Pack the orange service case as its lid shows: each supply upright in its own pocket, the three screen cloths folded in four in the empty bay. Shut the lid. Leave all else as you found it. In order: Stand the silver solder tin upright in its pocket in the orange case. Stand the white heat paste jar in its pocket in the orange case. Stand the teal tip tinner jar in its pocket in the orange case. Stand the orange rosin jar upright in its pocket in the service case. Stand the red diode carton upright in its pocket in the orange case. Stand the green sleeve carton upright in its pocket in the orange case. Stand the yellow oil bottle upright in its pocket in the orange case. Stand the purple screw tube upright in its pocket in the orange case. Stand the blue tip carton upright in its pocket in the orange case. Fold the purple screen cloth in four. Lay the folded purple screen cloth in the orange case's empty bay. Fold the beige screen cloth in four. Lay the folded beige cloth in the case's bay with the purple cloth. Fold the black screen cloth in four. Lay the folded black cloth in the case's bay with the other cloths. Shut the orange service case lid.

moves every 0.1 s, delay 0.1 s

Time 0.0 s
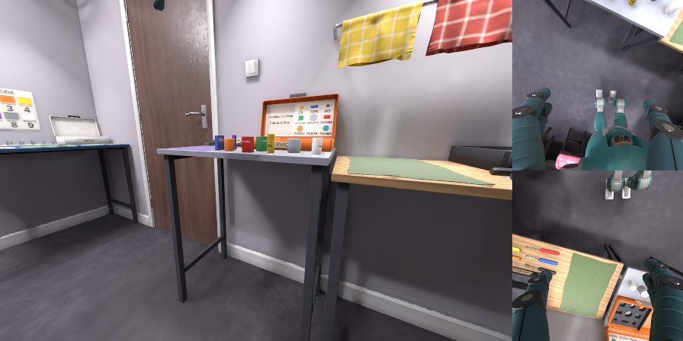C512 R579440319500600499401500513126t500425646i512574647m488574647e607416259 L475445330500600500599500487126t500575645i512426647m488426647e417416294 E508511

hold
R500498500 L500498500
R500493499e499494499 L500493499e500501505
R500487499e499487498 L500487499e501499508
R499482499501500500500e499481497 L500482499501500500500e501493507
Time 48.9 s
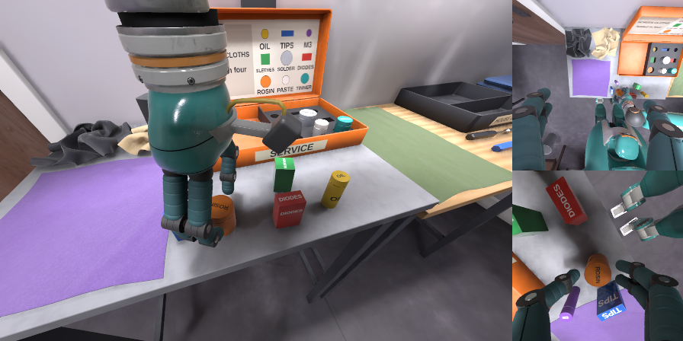C542 R488545282500600500479500402050t500466646i512533646m488533647e552455305 L439439309500600500596500528126t500575645i512426647m488426647e412415248 E485542

Rt500504500i500496500m500495500
Rt500505500i500495500m500494500
Rt500505500m500494500
Rt500506500i500495500m500494500
Rt500505500i500495500m500494500
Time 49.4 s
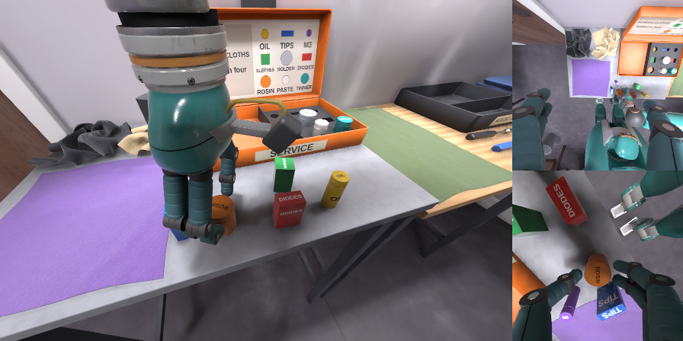C542 R488545282500600500479500402040t500471646i512529646m488527647e552455305 L439440309500600500596500528126t500575645i512426647m488426647e412415249 E485542

Rt500506500i500495500m500494500
Rt500506500i500495500m500494500
Rt500500499i500495500m500499499
Rt500503499i500499500m500496499
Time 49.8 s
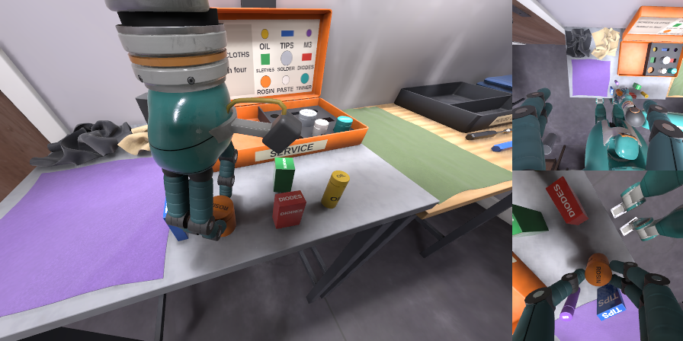C542 R488545282500600500479500402032t500475646i512524647m488523648e552455305 L439440309500600500596500528126t500575645i512426647m488426647e412415249 E485542

Rt500507498i500497499m500494498
Rt500511497i500496498m500493498
Rt500508498i500496499m500494498
hold
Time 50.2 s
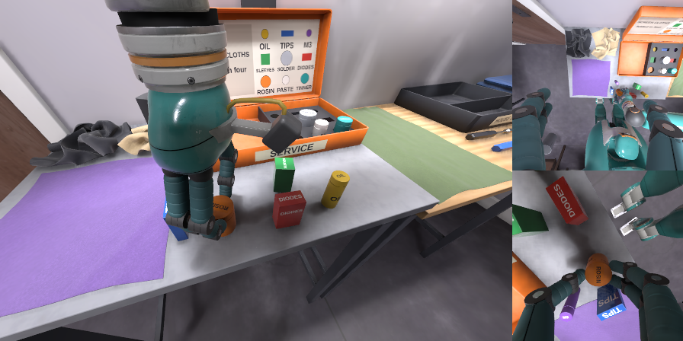C542 R488545282500600500479500402031t500476646i512524646m488523647e552455305 L439440309500600500596500528126t500575645i512426647m488426647e412415249 E485542

Rm500493498
hold
hold
R500492500t500508498i500495499
R500482500
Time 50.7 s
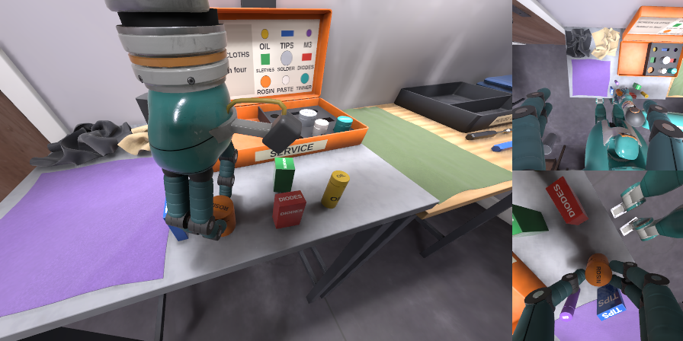C542 R488545282500600500479500402031t500476646i512524647m488523647e552454305 L439440309500600500596500528126t500575645i512426647m488426647e412415249 E485542

R500472500
R501466501e507476497
R504466506500503500500e511476497
R508472512499507500500i500494498m500492498e516482498
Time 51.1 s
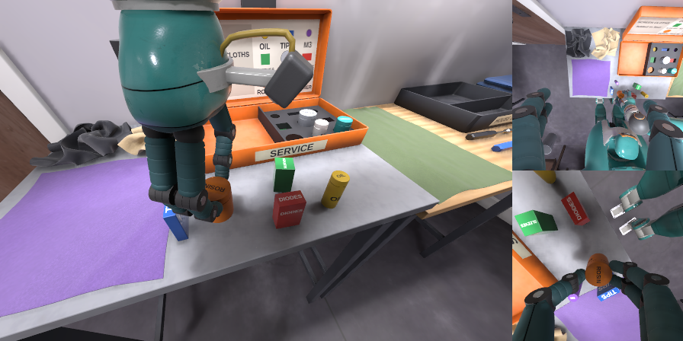C542 R488532283500600501478501402031t500476646i512524647m488523647e555445304 L439439309500600500596500528126t500575645i512426647m488426647e412415248 E485542

R514484520499512500500t500509497
R518493526500516500500
R520498529500517500500
R520500530500518500500
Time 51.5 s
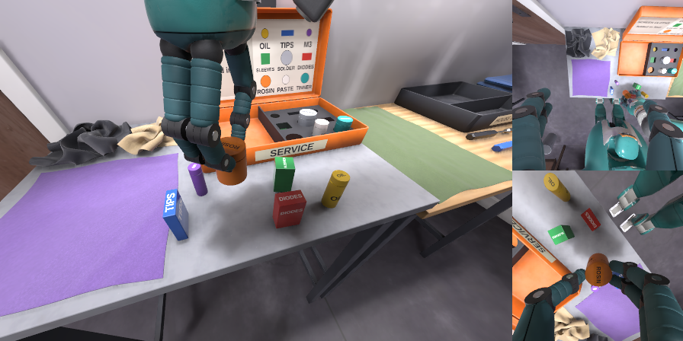C542 R495525292500600500460500408030t500476645i512524646m488523647e566442304 L439439309500600500596500528126t500575645i512426647m488426647e412415249 E485542

R520501530500518500500
R520500530500518500500
R520500530500518500500
R520500530500518500500
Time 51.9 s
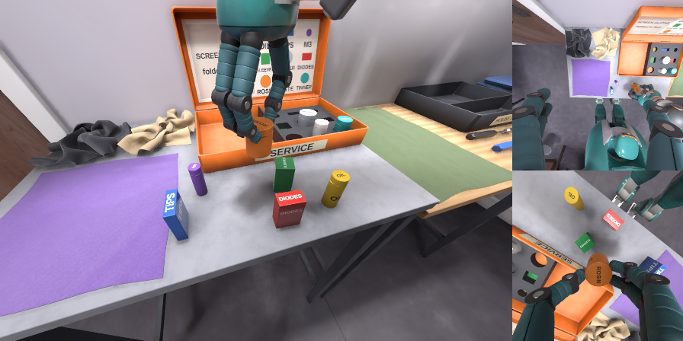C542 R503526306500600500436499423030t500476645i512524646m488523647e575443304 L439439309500600500596500528126t500575645i512426647m488426647e412415249 E485542

R520500530501518500500
R520500529501518500500
R520500529500517500500
R520500529500517500500
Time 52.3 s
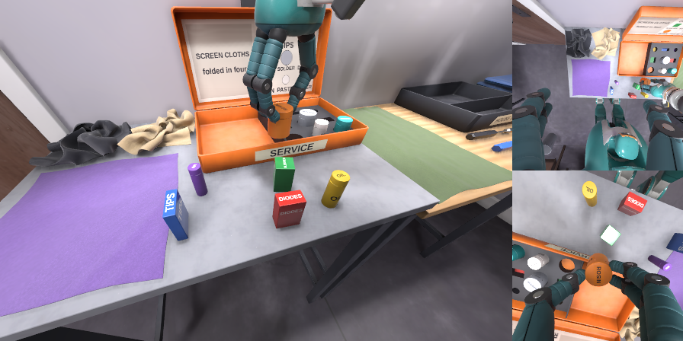C542 R512526319500600500418500443030t500476645i512524646m488523647e582444302 L439439309500600500596500528126t500575645i512426647m488426647e412415249 E485542

R520501529500518500500
R518503527500517500500
R514509520500513500500e502503500
R509515513500508500500
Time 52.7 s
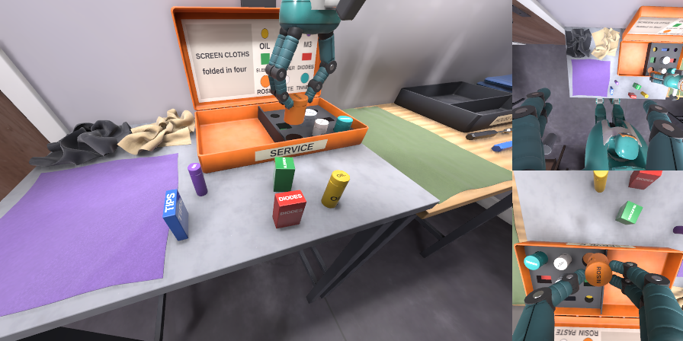C542 R520527331500600500406500465030t500476645i512524646m488523647e585445302 L439439309500600500596500528126t500575645i512426647m488426647e412415249 E485542

R504519507
R501521503
R500517501
R500512499
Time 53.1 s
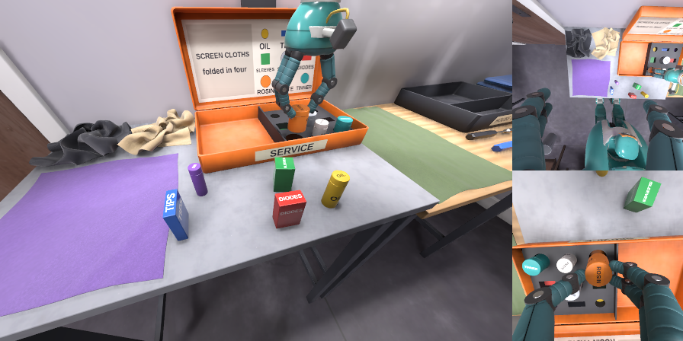C542 R521535333500600500405500469030t500476645i512524646m488523647e584449303 L439440309500600500596500528126t500575645i512426647m488426647e412415249 E485542

R500506499
hold
R500500500
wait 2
R500502501
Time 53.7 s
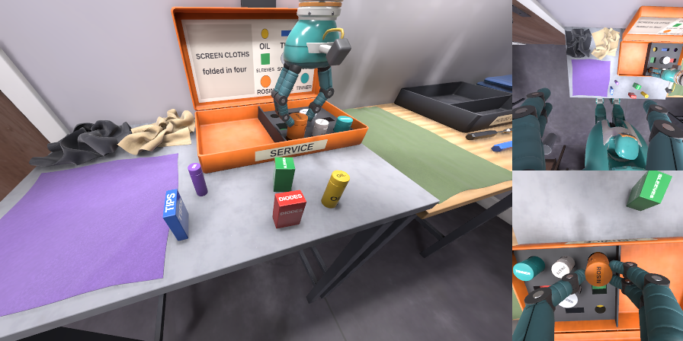C542 R521538333500600500405500469030t500476645i512524646m488523647e584450303 L439439309500600500596500528126t500575645i512426647m488426647e412415249 E485542

R500504502
R500504501
R500503500
R500504500
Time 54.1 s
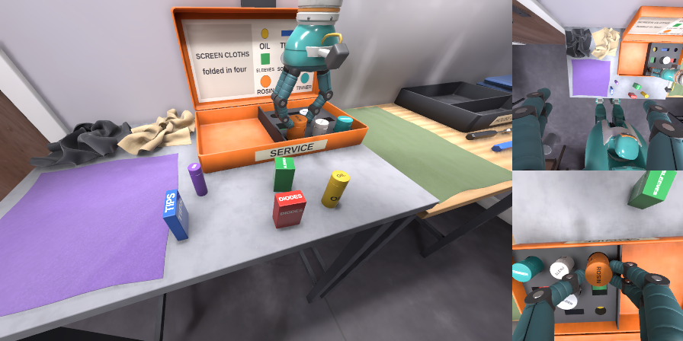C542 R521539334500600500405500469030t500476645i512524646m488523647e583451303 L439439309500600500596500528126t500575645i512426647m488426647e412415249 E485542

R500506500
R500507500
R500507500
R500507500
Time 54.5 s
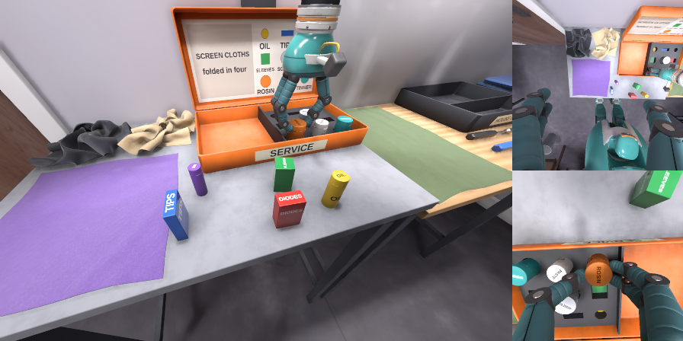C542 R521542333500600500405500469030t500476645i512524646m488523647e583453304 L439439309500600500596500528126t500575645i512426647m488426647e412415249 E485542

R500506500
R500504500
hold
hold
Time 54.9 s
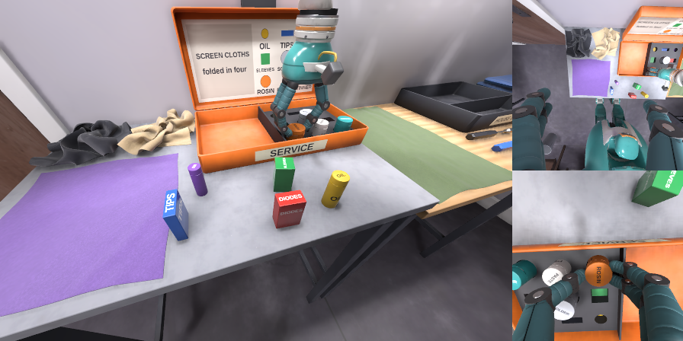C542 R521544333500600500405500469034t500474646i512525646m488524647e582454304 L439439309500600500596500528126t500575645i512426647m488426647e412415249 E485542

Rt500507498m500494498
Rt500502500i500498500m500498500
Rt500499500i500501500m500501500
Rt500498500i500502500m500502500
Rt500497500i500503500m500503500
Ri500503500
Ri500502500
Ri500500499m500502500
Ri500499500
hold
Ri500500501
Rm500500499
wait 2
R500494500
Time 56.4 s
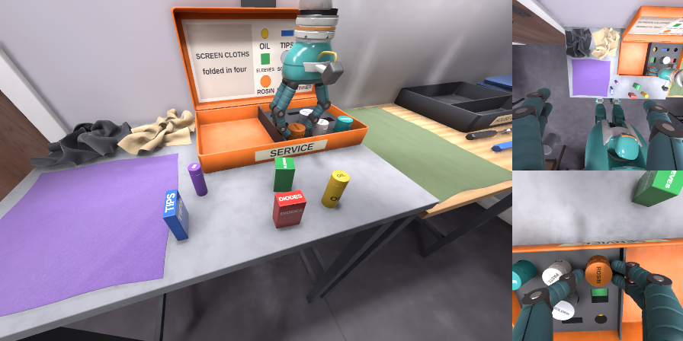C542 R521544333500600500405500469038t500472646i512527647m488527646e583454304 L439439309500600500596500528126t500575645i512426647m488426647e412415249 E485542

R500487500
R500480500
R500478500
R499485500
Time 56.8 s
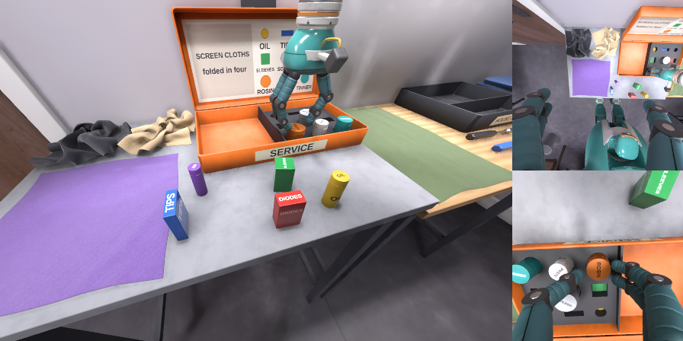C542 R521538333500600500405500469038t500472646i512527647m488528646e584450303 L439439309500600500596500528126t500575645i512426647m488426647e412415249 E485542

hold
R500500500
hold
hold
